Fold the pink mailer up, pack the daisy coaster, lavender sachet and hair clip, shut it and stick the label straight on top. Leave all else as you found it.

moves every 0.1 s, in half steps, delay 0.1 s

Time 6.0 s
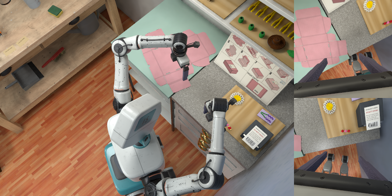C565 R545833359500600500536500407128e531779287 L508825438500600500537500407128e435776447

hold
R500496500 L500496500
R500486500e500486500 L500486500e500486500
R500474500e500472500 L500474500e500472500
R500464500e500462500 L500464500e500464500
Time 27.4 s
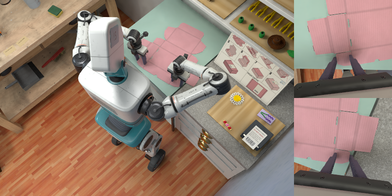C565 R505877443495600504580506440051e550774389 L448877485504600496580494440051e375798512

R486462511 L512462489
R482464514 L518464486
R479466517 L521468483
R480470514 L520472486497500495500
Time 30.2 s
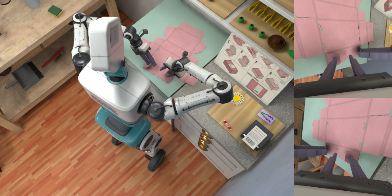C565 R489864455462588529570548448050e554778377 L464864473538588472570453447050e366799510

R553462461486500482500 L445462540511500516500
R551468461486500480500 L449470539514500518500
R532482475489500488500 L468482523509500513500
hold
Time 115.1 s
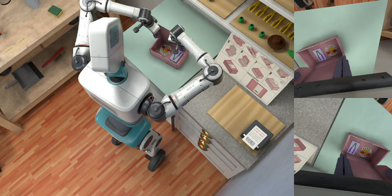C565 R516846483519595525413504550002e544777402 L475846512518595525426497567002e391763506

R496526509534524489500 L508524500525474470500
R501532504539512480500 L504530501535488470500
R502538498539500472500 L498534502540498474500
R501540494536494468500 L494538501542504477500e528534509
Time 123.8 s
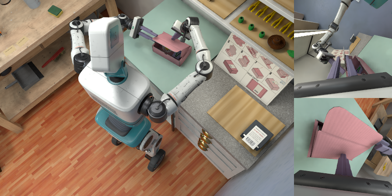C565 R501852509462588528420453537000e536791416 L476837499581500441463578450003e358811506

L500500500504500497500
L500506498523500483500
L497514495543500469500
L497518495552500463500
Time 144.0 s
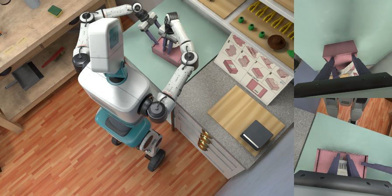C565 R490861489485597482422499562025e520790429 L483861513551577463562496578070e379802512

hold
hold
R503502504500500500540
R503502504500500500540
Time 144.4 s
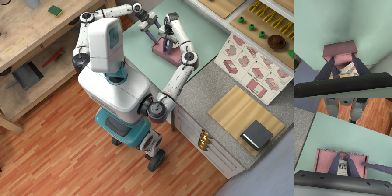C565 R490861489485597482422499562025e520790429 L483861513551577463562496578070e379802512

R503502504498500500540
R503502504498500500540
R500504502500500500540
R500504502500500500536
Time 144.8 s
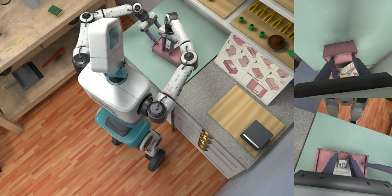C565 R490861489485597481422500562065e520790429 L483861513551577463562496578070e379802512

hold
hold
hold
hold
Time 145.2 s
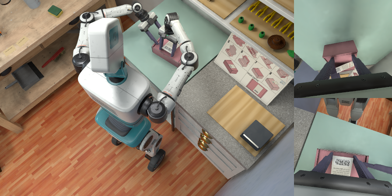C565 R490861489485597481422500562080e520790429 L483861513551577463562496578070e379802512

hold
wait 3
R502504502
hold
hold
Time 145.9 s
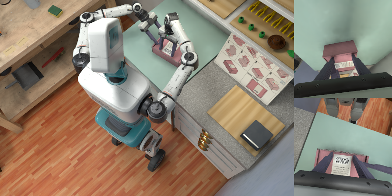C565 R490861489485597481422500562080e520790429 L483861513551577463562496578070e379802512

hold
R504500507511500492500
R506498511521500483500
R508496511525500481500
R508496511525500481500
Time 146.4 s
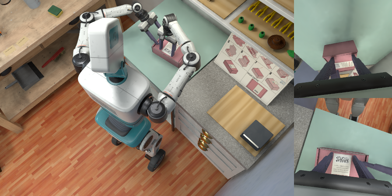C565 R491861490494599492422500562080e525787426 L483861513551577463562496578070e379802512

R508496509523500481500
R508496509521500483474
R506500509513500491500
R506502509504500497460
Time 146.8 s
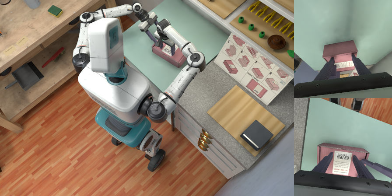C565 R492859491507599509422500562078e528782423 L483861513551577463562496578070e379802512

R506506509500500500460
R504506507500498500460
R504506507498498500473
R504506507
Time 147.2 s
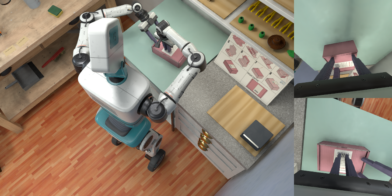C565 R493859492508599510421500562000e527783423 L483861513551577463562496578070e379802512

R503512505
R503518504e500502500
R503520504e500504500
R505518505e500504500
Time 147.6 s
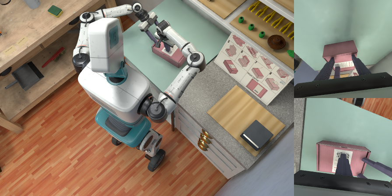C565 R493862493508599509421500562000e527784424 L483861513551577463562496578070e379802512

R517512521
R530510539
R538510547
R541510549
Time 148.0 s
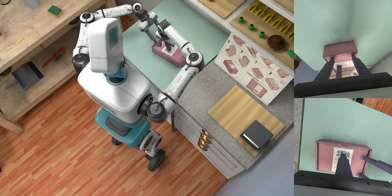C565 R496862497507599509421500561000e525785426 L483861514552577463562496579070e379801512

R541510549502502500500
R541512549
R541512551
R538512547504500497540
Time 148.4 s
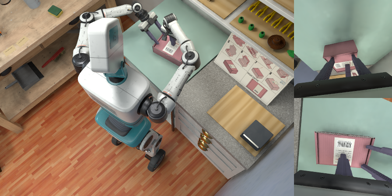C565 R504862507506599509421500562000e519788430 L483861514552577464561496579069e379802512

R527512531504500497540
R516512517503500495540
R510512510503500495539
hold
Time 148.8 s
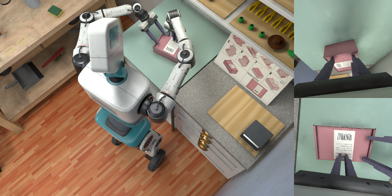C565 R506862512506599509421499561035e515788432 L483861514552577464561496579069e379802512

R514514499
R510514498
R499514486
R488514470
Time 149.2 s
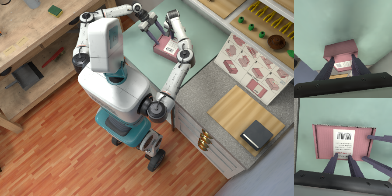C565 R506862512507599510421499562042e517788431 L483861514552577464561496579069e379802512

R477516460
R469516459
R468514462
R468516462
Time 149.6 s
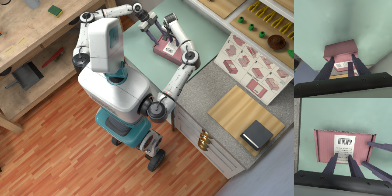C565 R503862504509599511422500562042e523786427 L483861513551577462563496578070e379802512

R468516462
R467516460
R467514460
R468514462
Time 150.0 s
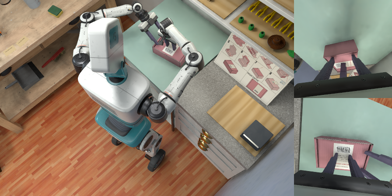C565 R497862497508599511421500562042e527784424 L483861513551577462563496577070e379802512

R478514474
hold
hold
hold
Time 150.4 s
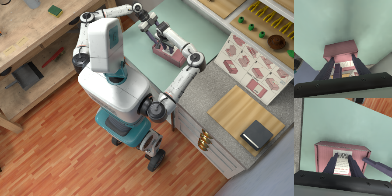C565 R494863493509599511421500562042e527784424 L483861512551577462563496577070e379802512

R495488497 L495512505
R497464496496500503504 L493486506
R509442492 L484458511501496504497
R518436478500500500511 L476436513500498502494
